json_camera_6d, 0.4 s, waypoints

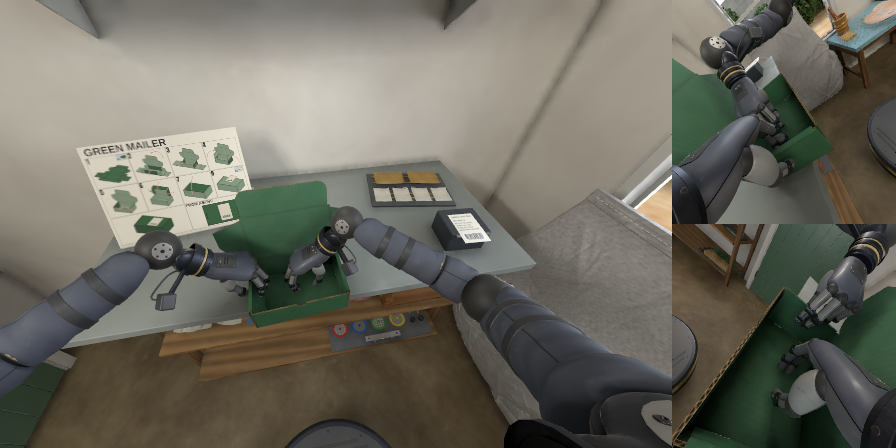R -75 160 650, -1 71 71, -98 14 -15, 30, tips 16 27 123, 24 72 125, 6 73 125, -10 41 65, -22 39 59. L -202 166 592, 11 69 72, -96 25 -9, 10, tips 16 -37 123, 24 -62 125, 7 -62 124, -10 -42 57, -22 -41 52. Base. Camera 1428, 0 -71 -70
{"right": {"position": [-0.075, 0.160, 0.650], "rotation": [0.208, 0.693, -0.691, -0.978, 0.142, -0.151], "gripper": 0.030, "thumb": [0.016, 0.027, 0.123], "index": [0.024, 0.072, 0.125], "middle": [0.006, 0.073, 0.125], "ring": [-0.010, 0.041, 0.065], "little": [-0.022, 0.039, 0.059]}, "left": {"position": [-0.202, 0.166, 0.592], "rotation": [0.244, 0.680, -0.691, -0.963, 0.253, -0.091], "gripper": 0.010, "thumb": [0.016, -0.037, 0.123], "index": [0.024, -0.062, 0.125], "middle": [0.007, -0.062, 0.124], "ring": [-0.010, -0.042, 0.057], "little": [-0.022, -0.041, 0.052]}, "base": [0.000, 0.000, 0.000]}

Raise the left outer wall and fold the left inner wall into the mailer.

{"right": {"position": [-0.072, 0.166, 0.658], "rotation": [0.206, 0.690, -0.694, -0.979, 0.146, -0.145], "gripper": 0.038, "thumb": [0.015, 0.021, 0.124], "index": [0.024, 0.073, 0.126], "middle": [0.006, 0.074, 0.126], "ring": [-0.010, 0.041, 0.065], "little": [-0.021, 0.039, 0.058]}, "left": {"position": [-0.202, 0.159, 0.587], "rotation": [0.244, 0.682, -0.690, -0.947, 0.322, -0.017], "gripper": 0.000, "thumb": [0.020, -0.066, 0.110], "index": [0.021, -0.045, 0.119], "middle": [0.006, -0.046, 0.117], "ring": [-0.010, -0.043, 0.056], "little": [-0.021, -0.042, 0.051]}, "base": [0.000, 0.000, 0.000]}
